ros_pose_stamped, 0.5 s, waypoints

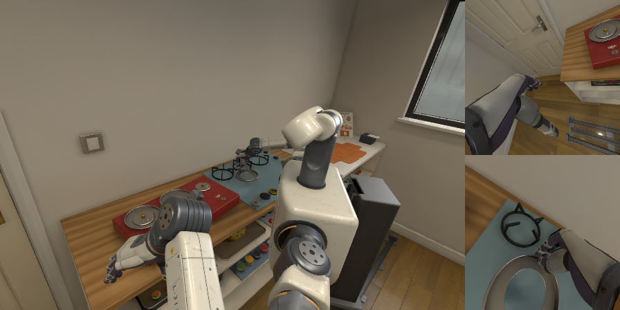R 353 -631 79, 0 1 -100, 70 -72 -1, 0, tips 14 43 123, 24 52 125, 6 53 125, -10 41 58, -21 40 52. L 399 300 292, 0 0 -100, -100 0 0, 96, tips 15 12 123, 21 -106 124, 4 -106 125, -13 -107 122, -28 -104 102. Base. Camera 163 598 754, 18 -89 -42, -97 -22 6
right_pose: {position: {x: 0.3533, y: -0.6311, z: 0.0788}, orientation: {x: -0.926, y: -0.377, z: 0.000, w: 0.004}}
right_gripper: {position: 0.0000}
right_thumb: {thumb_x: 0.0140, thumb_y: 0.0425, thumb_z: 0.1232}
right_index: {index_x: 0.0241, index_y: 0.0521, index_z: 0.1255}
right_middle: {middle_x: 0.0057, middle_y: 0.0527, middle_z: 0.1248}
right_ring: {ring_x: -0.0100, ring_y: 0.0407, ring_z: 0.0576}
right_little: {little_x: -0.0212, little_y: 0.0401, little_z: 0.0521}
left_pose: {position: {x: 0.3994, y: 0.3004, z: 0.2915}, orientation: {x: 0.708, y: -0.706, z: 0.000, w: 0.000}}
left_gripper: {position: 0.0960}
left_thumb: {thumb_x: 0.0151, thumb_y: 0.0120, thumb_z: 0.1231}
left_index: {index_x: 0.0211, index_y: -0.1057, index_z: 0.1242}
left_middle: {middle_x: 0.0040, middle_y: -0.1062, middle_z: 0.1253}
left_ring: {ring_x: -0.0125, ring_y: -0.1069, ring_z: 0.1215}
left_little: {little_x: -0.0281, little_y: -0.1044, little_z: 0.1022}
base: {forward: 0.0000, left: 0.0000, turn_left: 0.000}

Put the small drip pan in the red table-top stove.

right_pose: {position: {x: 0.4322, y: -0.5420, z: 0.1141}, orientation: {x: -0.978, y: -0.209, z: 0.001, w: 0.012}}
right_thumb: {thumb_x: 0.0256, thumb_y: 0.0935, thumb_z: 0.0801}
right_index: {index_x: 0.0150, index_y: 0.0216, index_z: 0.1062}
right_middle: {middle_x: 0.0038, middle_y: 0.0246, middle_z: 0.1042}
right_ring: {ring_x: -0.0099, ring_y: 0.0418, ring_z: 0.0564}
right_little: {little_x: -0.0211, little_y: 0.0410, little_z: 0.0513}
left_pose: {position: {x: 0.3995, y: 0.3006, z: 0.2914}, orientation: {x: 0.708, y: -0.707, z: 0.000, w: 0.000}}
